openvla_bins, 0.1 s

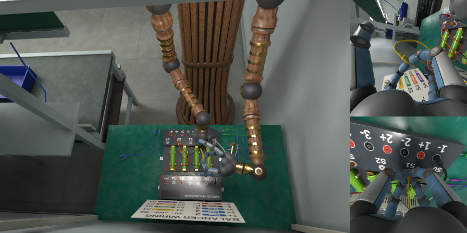R 184 171 1443, 10 56 83, 78 48 -41, 5, tips 0 -12 178, 14 0 178, 0 12 178, -11 0 178. L 141 223 1136, -90 -15 40, 42 -51 75, 5, tips 0 15 161, 115 0 177, 0 -9 159, -116 0 177. Base. Camera 1466, -10 -39 -92

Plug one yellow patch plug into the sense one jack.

128 128 128 128 128 128 8 128 117 132 141 128 134 128 142 134 114 128 134 128 128 128 128 128 128 0 128 128 128 128 128 128 128 128 128 128 128 128 128 128 128
